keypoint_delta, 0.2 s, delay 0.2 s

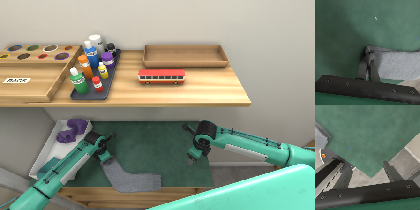R 179 702 300, -1 100 0, 64 1 77, 80. L -281 835 333, 4 100 -5, 64 -6 -77, 7. Base. Camera 1690, 0 75 66, 100 0 0

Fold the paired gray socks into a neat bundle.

R500500501 L501496499496500504502499497 B500500500
